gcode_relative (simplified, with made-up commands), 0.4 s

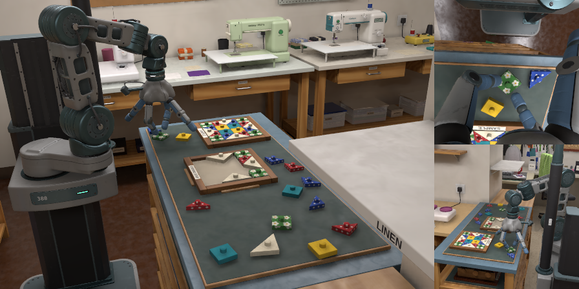R 24 351 49, 0 0 -100, -74 67 0, 31, tips 0 -25 158, 124 0 138, 0 25 158, -124 0 138. Base. Camera 1373 184 547, -89 23 -39, 27 96 -4

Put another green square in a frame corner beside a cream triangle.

G91 G1 X-0.6 Y0.5 Z-10.0 A0.0 B0.0 C0.0 S24.0
M100 (thumb) 0.0 6.1 0.0
M100 (middle) 0.0 -5.1 0.0
